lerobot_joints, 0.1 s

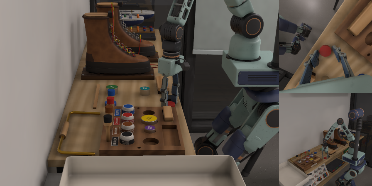R joints -17 29 19 122 -18 32 88, 370 223 23, 0 0 -100, 62 78 0, 59. Torso joints 330. Base. Camera 536 1825 687, -3 -93 -37, -100 3 1
{"j1.pos": -16.7, "j2.pos": 29.3, "j3.pos": 19.4, "j4.pos": 121.5, "j5.pos": -18.2, "j6.pos": 32.0, "j7.pos": 87.9, "grip.pos": 43, "t1.pos": 330.3, "forward.pos": 0.0, "left.pos": 0.0, "turn_left.pos": 0.0}

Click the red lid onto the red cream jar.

{"j1.pos": -16.7, "j2.pos": 29.3, "j3.pos": 19.4, "j4.pos": 121.5, "j5.pos": -18.2, "j6.pos": 32.0, "j7.pos": 87.8, "grip.pos": 25, "t1.pos": 330.3, "forward.pos": 0.0, "left.pos": 0.2, "turn_left.pos": 0.0}
